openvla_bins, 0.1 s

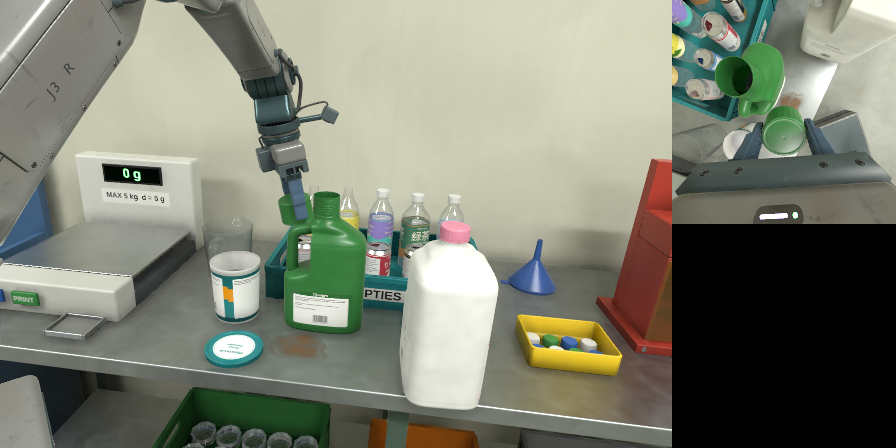R -70 -32 797, 16 90 42, 32 35 -88, 57. Camera 527, 4 -94 -34

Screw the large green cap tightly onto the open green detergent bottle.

127 116 135 126 122 125 108
